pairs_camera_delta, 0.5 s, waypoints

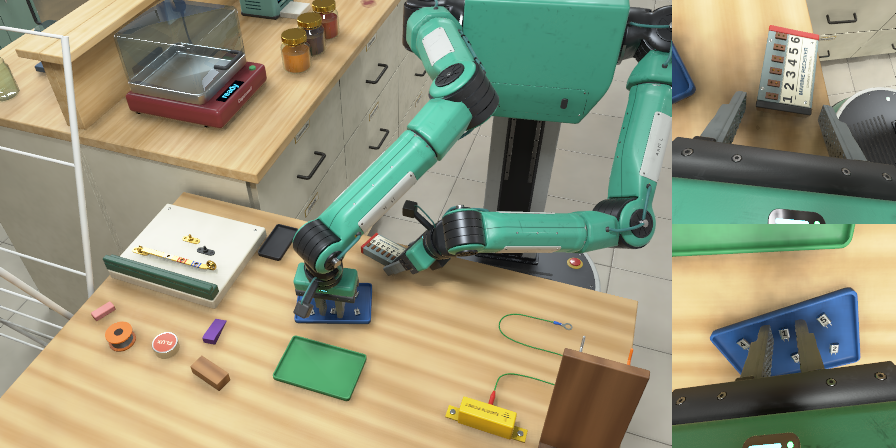R -8 167 1281, 10 62 78, -97 -11 21, 24. L 139 71 1374, -45 27 85, 66 -55 52, 76. Camera 1809, -7 -73 -68

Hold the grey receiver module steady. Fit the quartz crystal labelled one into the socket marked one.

R: position x=+1 y=+5 z=+3 rotation rx=+0.0 ry=-0.3 rz=-0.4 | L: position x=+0 y=+0 z=+0
